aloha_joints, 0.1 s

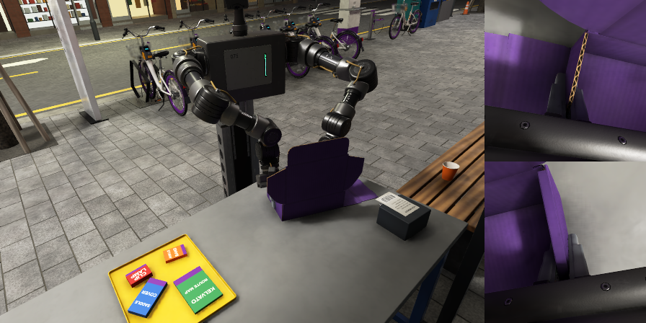R joints 83 4 -123 92 -59 -35 3, 550 -80 30, 46 -5 -88, -9 -100 1, 10. L joints 82 19 -121 87 -45 -25 -30, 594 159 18, 38 -4 -92, -10 -100 0, 2. Torso joints 775. Base. Camera 1381 -475 747, -82 27 -50, 35 94 -7
[1.434, 0.330, -2.105, 1.515, -0.792, -0.439, -0.531, 0.02, 1.455, 0.069, -2.146, 1.600, -1.025, -0.611, 0.057, 0.09, 0.775, 0.000, 0.000, 0.000]

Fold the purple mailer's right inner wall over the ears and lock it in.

[1.421, 0.328, -2.112, 1.498, -0.776, -0.444, -0.543, 0.01, 1.433, 0.064, -2.155, 1.565, -0.988, -0.616, 0.026, 0.07, 0.774, 0.000, 0.000, 0.000]
